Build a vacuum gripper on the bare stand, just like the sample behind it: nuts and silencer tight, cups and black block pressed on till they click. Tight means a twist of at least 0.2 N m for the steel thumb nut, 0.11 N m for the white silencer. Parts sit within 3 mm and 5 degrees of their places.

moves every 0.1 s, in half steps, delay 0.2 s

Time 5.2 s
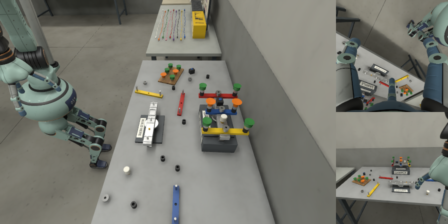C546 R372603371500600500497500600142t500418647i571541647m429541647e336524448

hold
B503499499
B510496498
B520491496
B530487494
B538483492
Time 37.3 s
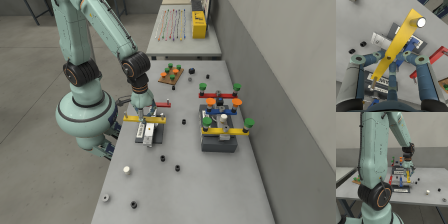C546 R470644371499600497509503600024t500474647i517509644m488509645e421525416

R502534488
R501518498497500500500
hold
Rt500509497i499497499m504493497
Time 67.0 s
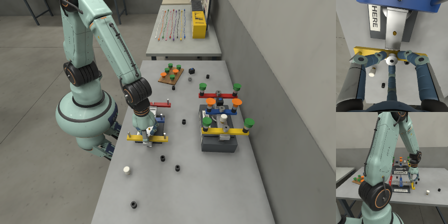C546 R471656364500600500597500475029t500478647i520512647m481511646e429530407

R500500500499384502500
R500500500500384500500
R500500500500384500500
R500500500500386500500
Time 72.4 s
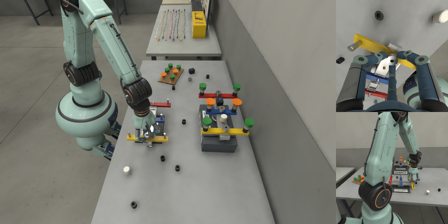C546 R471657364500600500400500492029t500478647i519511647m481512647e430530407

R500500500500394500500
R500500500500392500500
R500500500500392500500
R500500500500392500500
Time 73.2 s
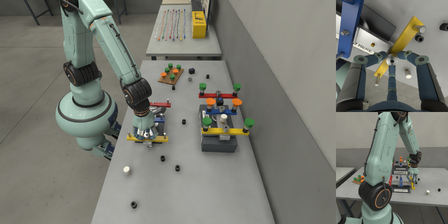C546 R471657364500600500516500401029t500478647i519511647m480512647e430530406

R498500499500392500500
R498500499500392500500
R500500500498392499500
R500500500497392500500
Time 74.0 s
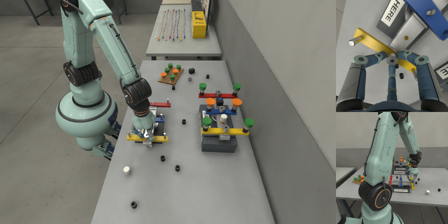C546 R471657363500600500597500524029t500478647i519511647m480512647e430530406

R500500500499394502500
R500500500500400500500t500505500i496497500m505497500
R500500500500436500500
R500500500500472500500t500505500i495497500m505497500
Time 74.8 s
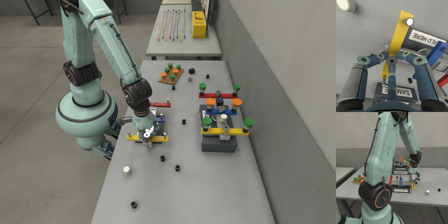C546 R471657363499600500530500596022t500481647i517510647m484510647e430530406

R500500500500506500500t500514494i483490491m517490491
R500498500500544500500t500523487i472484480m528484479
R500498500500584500500t500525485i469483477m531482476
R500498500500602500500
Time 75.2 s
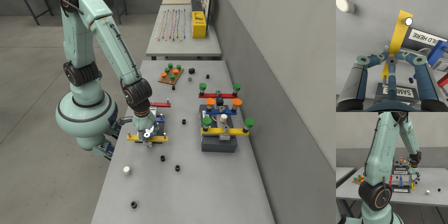C546 R470657363499600500543500590019t500483646i516508646m485509646e430530406

R500498500500606500500t500527483i466482473m533479472
R500498500500606500500t500530481i463481469m536477468
R500498500501606498500t500531479i461481467m537476466
R501498498501606498500
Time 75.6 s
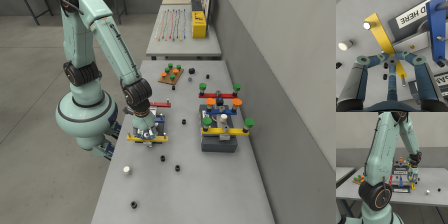C546 R470657363499600500595501532018t500483646i516507646m486510646e430530406

R501498498500606500500
R501498498500606500500
R498498499500604500500
R498498499500604500500
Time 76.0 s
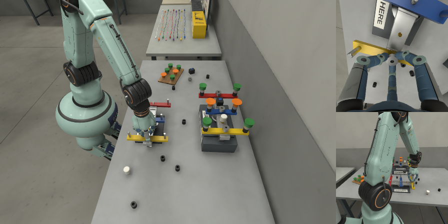C546 R470657364500600500589500454018t500483645i516507646m486510646e430530406

R498498499500606500500
R498498499501606498500
R498498499501602498500
R498498499500584500500i461483467m536475466
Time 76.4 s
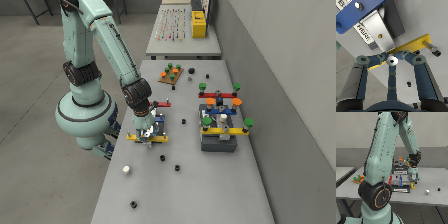C546 R470657364500600500538500407018t500484645i516507646m486510646e430530406

R498498499500562500500
R498498499500554500500
R498498499500552500500
R497498500500552500500
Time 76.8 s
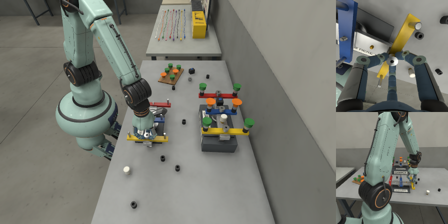C546 R471657364500600500475500403018t500483645i516507646m486510646e430530406

R497498500500552500500
R497498500500552500500i460484467
R498498499500552500500
R498498499500552500500i457487467m533472467
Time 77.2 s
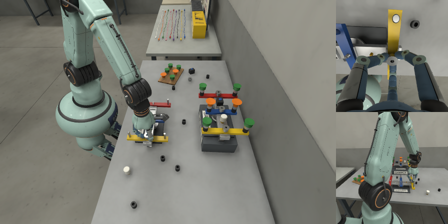C546 R470657364500600500439500421018t500484645i518505646m488511646e430530407

R498496499500550500500
R498496499500538500500i456490467m531470467
R498498499500526500500i456491466m531469466
R498498499500520500500
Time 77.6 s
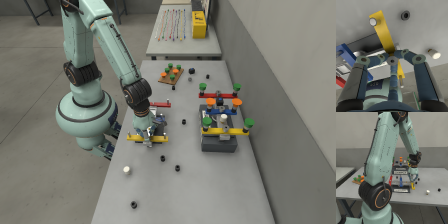C546 R471657364500600500417500444018t500484645i518503646m489513646e430530407

R500500500500494500500t501530480i455492467m530467466
hold
Rt501530480i455492466m529466466
hold
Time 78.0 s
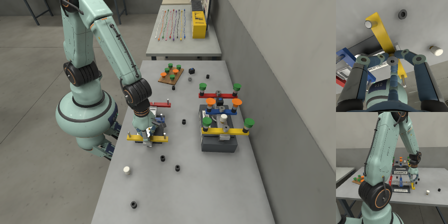C546 R471657364500600500415500447018t500484645i518505646m489513646e430530406

hold
Rt501520489i475487483m523477480
R500498500t500503499i497495499m504496498
Rt500498500i503498501m499501500
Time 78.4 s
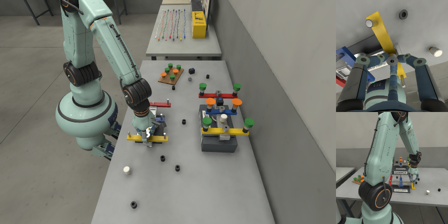C546 R470657364500600500416500446018t500483645i511515645m489512646e430530406

Rt500497500i504500500m497502500
Rt500497499i503500499
hold
Rt500500499
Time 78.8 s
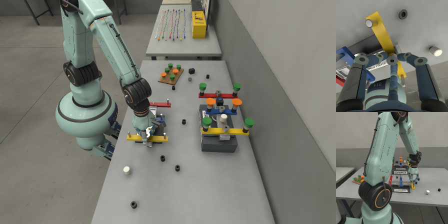C546 R470657364500600500415500447025t500479646i516514646m486514646e430530407

Rt500501500
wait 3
R500498500t500499501i501500501m498500500
Rt500498501i502499501m496499500
Rt500498501i503498501m495498501
R500492500
R499472502t500499500
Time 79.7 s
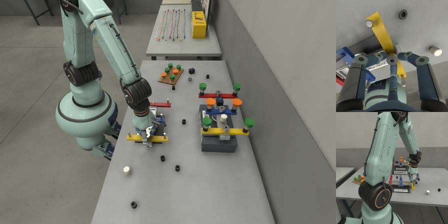C546 R471657364500600500415500447027t500479646i518514646m484514646e429530407

R498446509500496500500t500497500i503501500m497500500
R498422524500484500500
R496420551500464500500
R494450589502440501500i501500500
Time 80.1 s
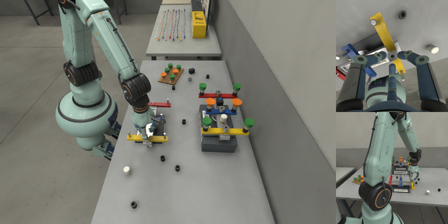C546 R470651364500600500416500446030t500477646i520512647m480512647e426528410

R494482617502422501500
R493502627500416500500
R492514629502416501500
R489520629502416501500
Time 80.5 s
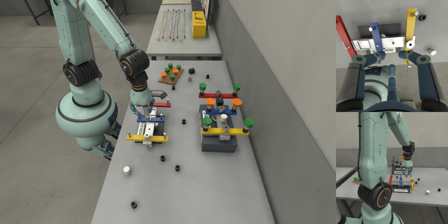C546 R469639386500600499452500412034t500475646i522513647m478513647e411522425

R489522629502418501500
R488524628503420500500
R486526626504422501500
R483528627504424501500
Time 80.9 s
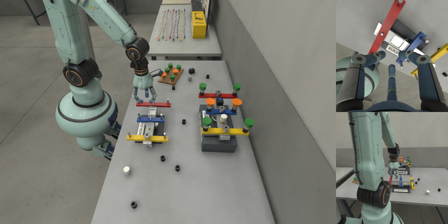C546 R467643414500600498513498401034t500475646i522513647m478513647e405521427

R481532627503424500500
R479532628503422500500
R478534627504420501500
R476536626504420501500
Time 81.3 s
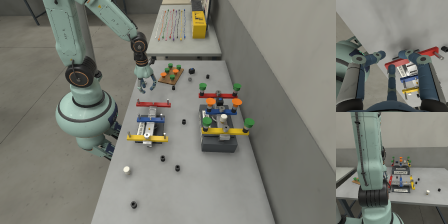C546 R464649441500600498566499425034t500475646i522513647m478513647e409521427

R474538622502422501500
R473538618502424501500
R476538607504430501500
R480534590504440501500
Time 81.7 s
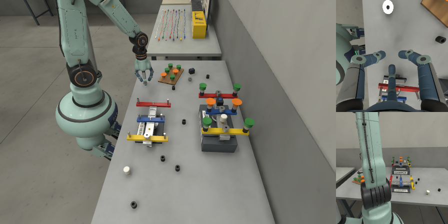C546 R459656465500600498595499468034t500475646i522513647m478513647e418523434

R485528568503454503500
R489524545502470501500
R494518526503482500500
R498508512
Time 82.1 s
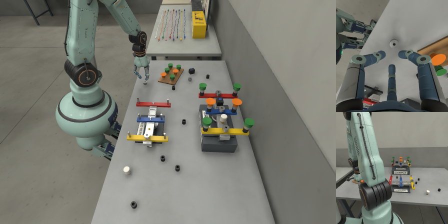C546 R455663486500600499599500515034t500475646i522513647m478513647e427529448

hold
hold
hold
hold
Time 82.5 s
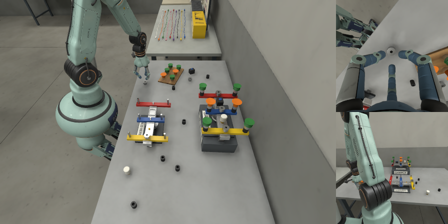C546 R455665488500600500598500520034t500475646i522513647m478513647e428529449

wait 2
R498518499
R500534497
R501542498
R501542498i499500500m501500500
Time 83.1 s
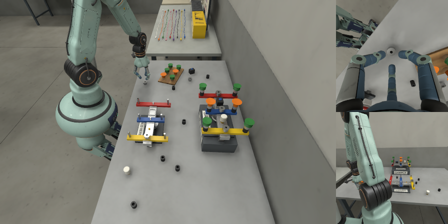C546 R454667488500600500598500520034t500475646i522513647m478513647e429530449

R498534499t500504499i495497498m505497498
R498522499t500499500i499500500m501500500
R500512500t500503499i496497498m504497498
Rt500499501i501501501m499501501
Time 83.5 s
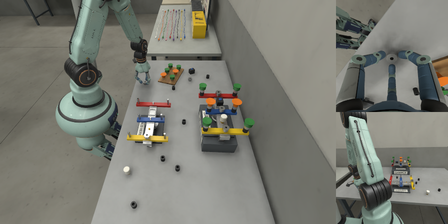C546 R454676487500600500598500520030t500477646i520511646m481511646e435535455

Rt500503499i497498499m503498499
Rt500503501i498499501m502499501
Rt500504501
Rt500503501i498499501m502499501
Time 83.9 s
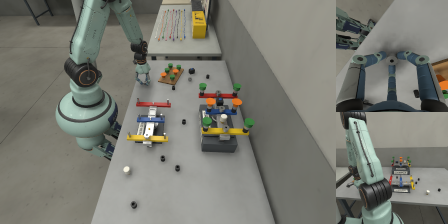C546 R454677487500600500598500520027t500477646i518511646m482511646e435535456

Rt500500499i496498500m504498500
Rt500500499i501500500m502499500
Rt500505498i496497498m504497498
Rt500510497i491495495m508495495
hold
Rt500507497
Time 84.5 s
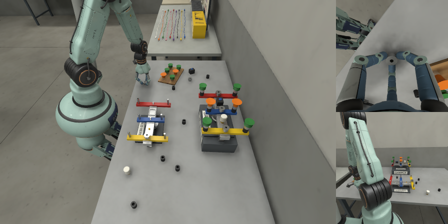C546 R454677487500600500598500520022t500480646i517510646m484509647e435535456

Rm508495496
hold
hold
R501474496499496502500
R503446487499486502500
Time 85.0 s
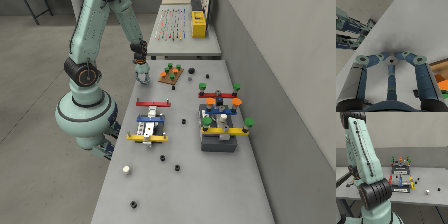C546 R454677487500600500598500520021t500481646i516510646m484509646e435535456

R511430462500462500500
R518428437498436499500t500508498i491494496m509494496
R524438424498422499500t500508497i490494495m510494495
R524452418497418500500t500509496i489493494m511493494
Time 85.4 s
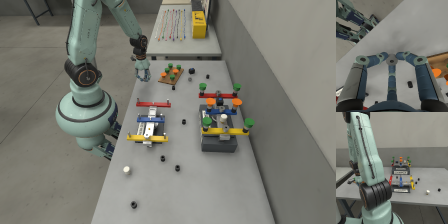C546 R457663480500600500588500547021t500481646i516510646m484509646e426527443

R524464418497418500500t500510496m512493494
R525470420498418499500
R526476418498418499500t500509496
R525480417496416499500
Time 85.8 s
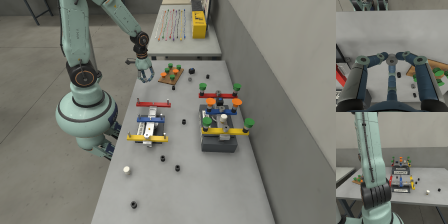C546 R462654462500600501544499590020t500482647i516509646m484510646e416523432

R525482417496416499500
R526484418498416499500
R525488417498416499500
R525492417496418499500
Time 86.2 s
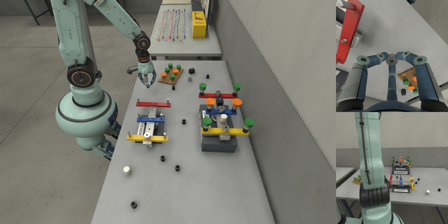C546 R467650444500600501481499598020t500482647i516509646m484510646e411522428

R525498420496420499500
R523502425496424499500
R520506436497434500500
R516510449498448499500
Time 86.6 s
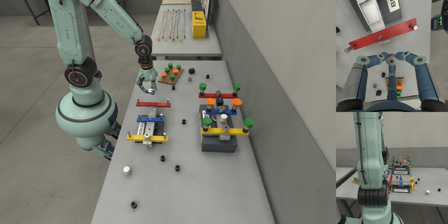C546 R472649427501600501429500570020t500482647i516509646m484510646e413522427

R511514465498466499500
R504516480497480500500i488494495m512492494
R503510490
R503502497498498499500
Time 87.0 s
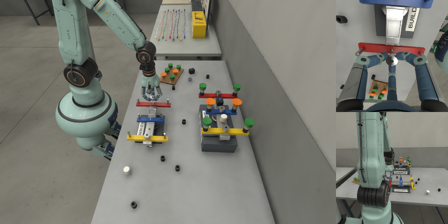C546 R474652419500600501412500547020t500482647i516509646m484509646e418523426

hold
hold
hold
hold
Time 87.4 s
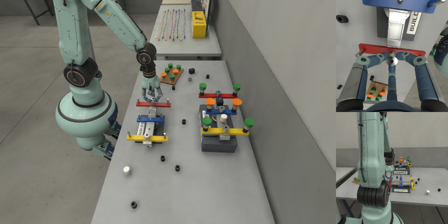C546 R475652418501600500411501546020t500482647i516510646m484509646e418523426

hold
R498502499
R496504499
R496508499
R497508500
R500508500
R500508500
